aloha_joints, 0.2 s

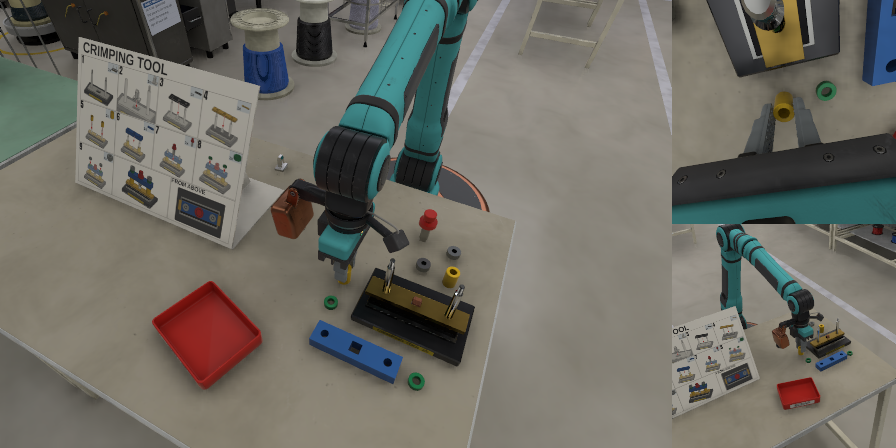R joints -5 8 97 0 75 92, 731 58 39, 0 0 -100, 100 5 0, 23. Base. Camera 1091 219 564, -61 -31 -73, -48 88 3
[-0.085, 0.140, 1.689, 0.003, 1.311, 1.606, 0.21, 0.000, 0.000, 0.000]

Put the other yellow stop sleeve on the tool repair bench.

[-0.085, 0.142, 1.696, 0.002, 1.302, 1.607, 0.00, 0.000, 0.000, 0.000]
